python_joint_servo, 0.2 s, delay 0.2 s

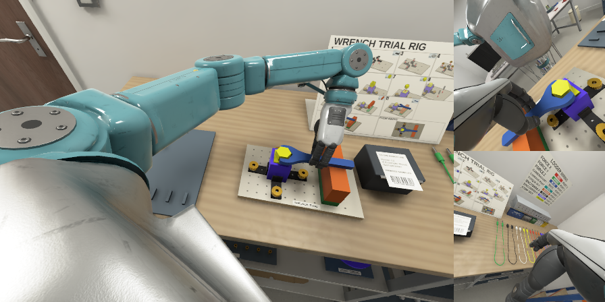R joints 145 50 -124 100 94 -65 46, 537 -279 345, 1 1 -100, 100 0 1, 96, tips 15 -12 123, 21 106 124, 4 106 125. L joints 80 25 -72 60 110 -105 -105, 486 164 110, -2 -2 -100, 79 61 -3, 16, tips 15 -32 124, 23 -63 125, 7 -63 125. Torso joints 345. Base. Head 50 50. Camera 105 59 517, 42 49 -76, 76 -65 0
right.servo_j([2.526, 0.878, -2.159, 1.737, 1.641, -1.126, 0.810])
right.gripper.move(0.096)
right.move_thumb(0.015, -0.012, 0.123)
right.move_index(0.021, 0.106, 0.124)
right.move_middle(0.004, 0.106, 0.125)
left.servo_j([1.399, 0.440, -1.253, 1.043, 1.914, -1.824, -1.830])
left.gripper.move(0.016)
left.move_thumb(0.015, -0.032, 0.124)
left.move_index(0.023, -0.063, 0.125)
left.move_middle(0.007, -0.063, 0.125)
torso.move(0.345)
base.move(0.000, 0.000, 0.000)
head.move(0.868, 0.867)

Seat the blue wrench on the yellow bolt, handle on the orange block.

left.servo_j([1.389, 0.455, -1.250, 1.060, 1.913, -1.814, -1.821])
left.gripper.move(0.001)
left.move_thumb(0.019, -0.060, 0.112)
left.move_index(0.021, -0.047, 0.119)
left.move_middle(0.006, -0.048, 0.118)
head.move(0.866, 0.866)
